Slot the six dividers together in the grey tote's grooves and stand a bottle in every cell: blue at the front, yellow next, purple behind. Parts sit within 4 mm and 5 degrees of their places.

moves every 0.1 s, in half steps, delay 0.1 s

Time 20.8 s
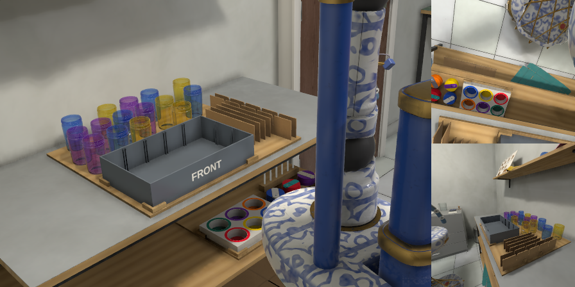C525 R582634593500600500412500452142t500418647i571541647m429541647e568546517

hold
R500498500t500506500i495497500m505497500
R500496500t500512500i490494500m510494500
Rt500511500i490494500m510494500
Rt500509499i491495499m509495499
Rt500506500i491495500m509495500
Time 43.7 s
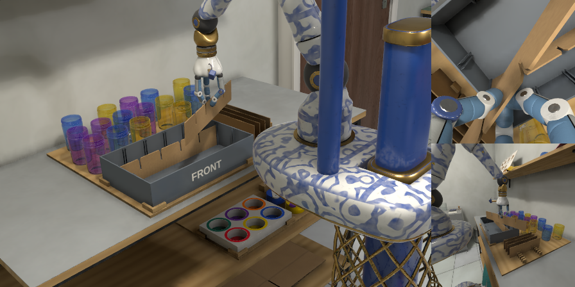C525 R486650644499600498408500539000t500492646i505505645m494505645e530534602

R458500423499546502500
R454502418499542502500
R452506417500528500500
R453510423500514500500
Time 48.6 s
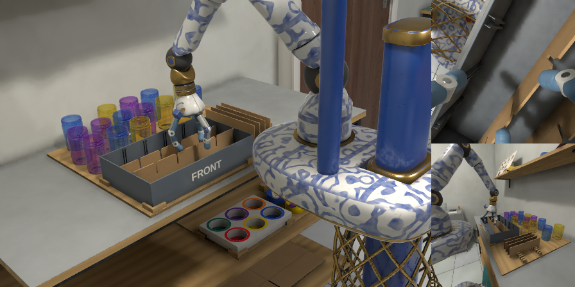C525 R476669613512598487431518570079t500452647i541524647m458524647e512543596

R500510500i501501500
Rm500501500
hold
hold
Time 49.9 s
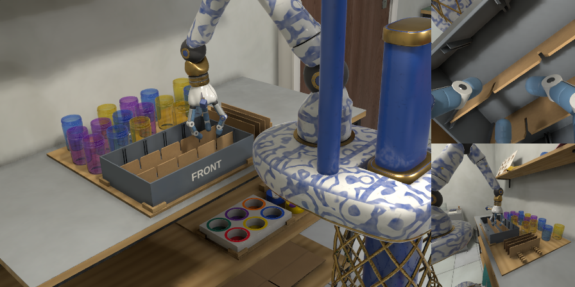C525 R487667634512599495408513537046t500470647i527516647m473516647e519541605

R552492595501444506500t500503499i495497499m504497499
R551496597501444506500t500510496i487492494m513492494
R551500597501444506500t500502500i497498500m503498500
R552504595501444506500t500507498i492495497m509495497
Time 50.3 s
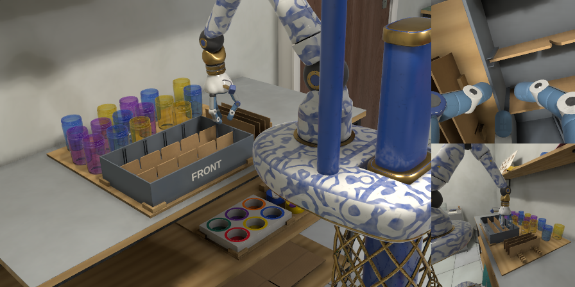C525 R498665655508600499400508497024t500480646i517510646m483510645e527541616

R552506595501444506500t500497502i503502503m496502503
R551504597498444506500t500503499i496498498m504498498
R550504594498444506500t500497502i504502502m496502502
R543504582499452504500
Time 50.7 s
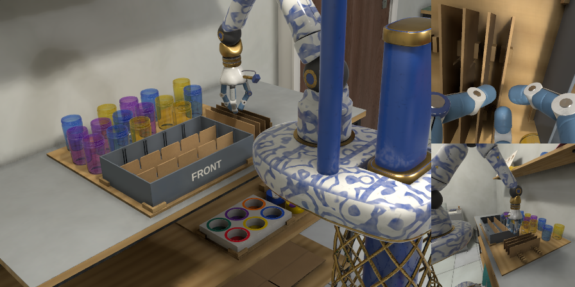C525 R508667676503600500410503456016t500483645i513508645m487508645e536544629

R536504568499460504500
R523510544499474502500
R513516523500486500500
hold
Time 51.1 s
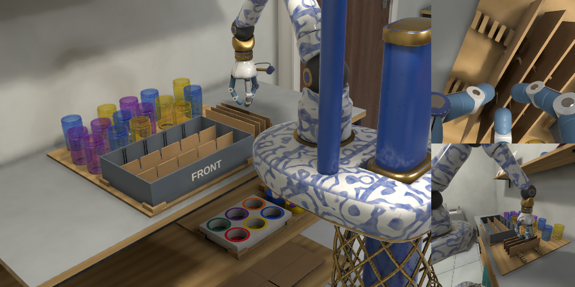C525 R516668691500600499427500432020t500482647i516509646m484509646e544549639

R502504501
R500500500502500501500
hold
hold
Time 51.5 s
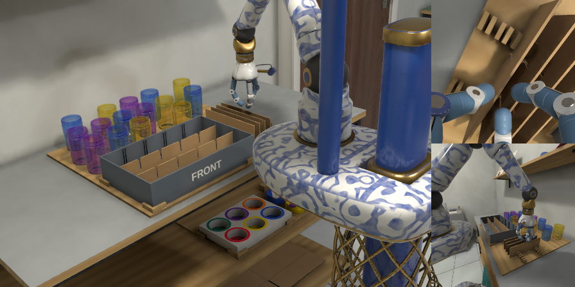C525 R516670692500600500428500430020t500482647i516509646m484509646e544550640

R501510498
R501522498e488510507
R500528500
R498530499t500503500i498499500m502499500
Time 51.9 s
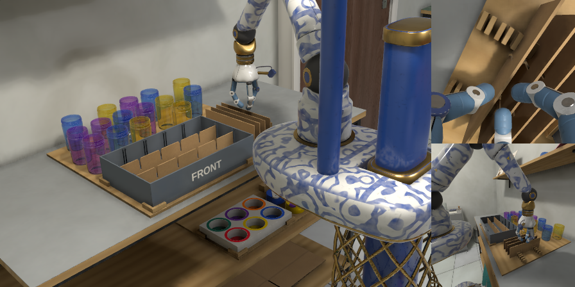C525 R516672691500600500428500430020t500482647i516509646m484509646e543551640

R500528500t500505500i496498500m504498500
R500522500t500505500
R500514500t500505500i496498500m504498500
Rt500505500i496498500m504498500
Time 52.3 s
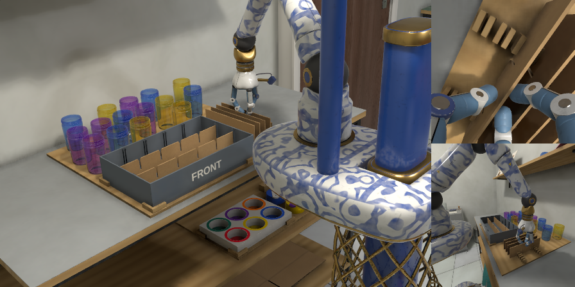C525 R516678691500600500428500430014t500486647i513507646m487507646e541554643

Rt500505500i496498500m504498500
Rt500506500i496498500m504498500
Rt500500499i495497500m500499500
Rm499500500
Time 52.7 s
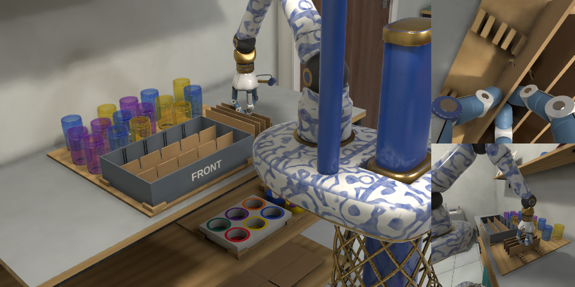C525 R516678691500600500428500430006t500490648i510506647m490506647e541555643

Ri494496499
Rt500512495i491494494m511493494
Rt500520491i483489487m520488487
R500496500t500525486i478485480m526485480
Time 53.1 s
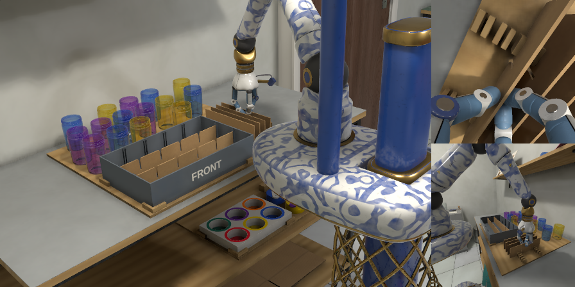C525 R516678691500600500428500430003t500489647i506505647m491506646e541555643

R500484500i478484480m523485481
R499470497
R498454496t500521487i479483481m522484482
R496440495
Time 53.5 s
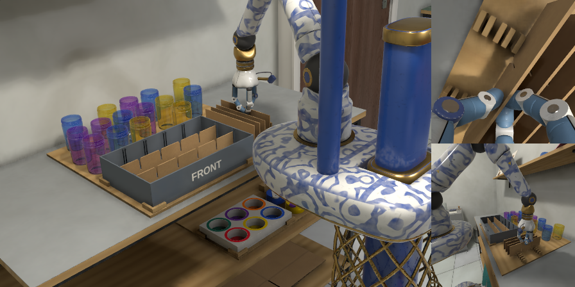C525 R516675691500600500428500430000t500492646i505505646m494505645e542553642

R491418489498500499500
R485400480
R469396464498500499500
R456408447
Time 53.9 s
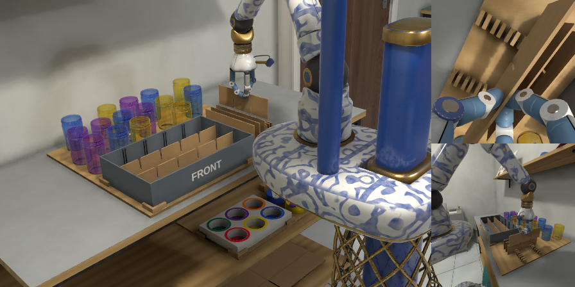C525 R514658689500600500428500430000t500492646i505505646m494505645e544544633

R440440428i479482481m521483482
R428472413497500498500
R421490406
R421498403
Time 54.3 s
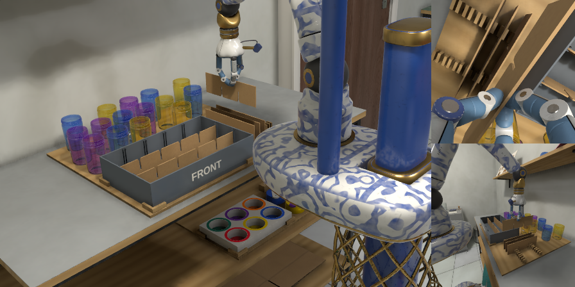C525 R502645674501600499428500430000t500492646i505505646m494505645e543537620

R421500403497500501500
R421502403
R422504404i480481481m521482482
R422506404498500499500
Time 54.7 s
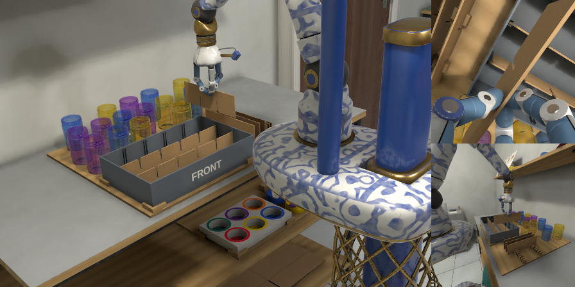C525 R485644653502600498428500430000t500492646i505505646m494505645e537535613

R422510404
R421512406497500501500
R421512406497500501500
R421514406
